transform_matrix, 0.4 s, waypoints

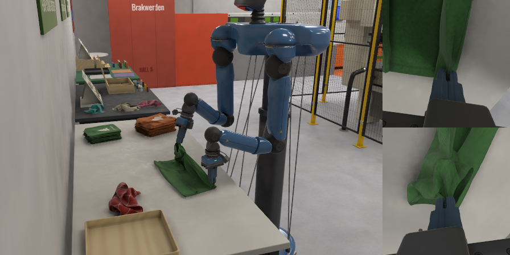R 379 -161 147, 31 0 -95, 85 45 28, 3. L 363 136 43, -1 0 -100, -100 0 1, 4. Base. Camera 1197 1412 800, -47 -83 -31, -87 49 0
right matrix: -0.425 0.850 0.310 0.379 0.894 0.448 -0.002 -0.161 -0.141 0.276 -0.951 0.147; gripper: 0.003
left matrix: 0.003 -1.000 -0.006 0.363 -1.000 -0.003 0.002 0.136 -0.002 0.006 -1.000 0.043; gripper: 0.004
base: 0.000 0.000 0.000

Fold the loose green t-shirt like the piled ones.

right matrix: -0.459 0.817 0.350 0.369 0.872 0.490 0.002 -0.167 -0.170 0.306 -0.937 0.170; gripper: 0.006
left matrix: 0.003 -1.000 -0.020 0.363 -1.000 -0.003 0.004 0.136 -0.004 0.020 -1.000 0.043; gripper: 0.001
